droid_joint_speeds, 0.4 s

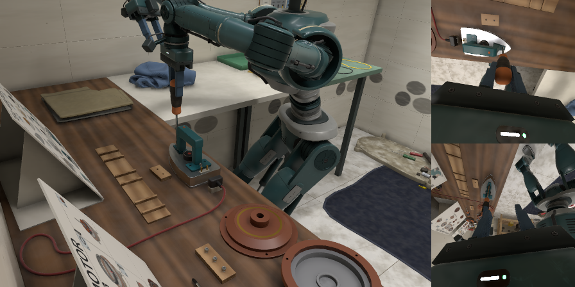R joints 101 13 -72 61 -57 102 95, 475 9 315, -33 44 -83, -60 -78 -17, 50. L joints 114 48 -98 107 -72 95 78, 427 202 219, 1 1 -100, 33 -94 0, 28. Torso joints 353. Base. Camera 494 1134 558, -17 -86 -48, -98 17 4

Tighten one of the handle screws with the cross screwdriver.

[0.00, 0.00, 0.00, 0.00, 0.00, 0.00, 0.00, 0.55, -0.01, 0.00, 0.01, 0.00, -0.01, 0.00, -0.08, 0.93, 0.000, 0.000, 0.000, 0.000]
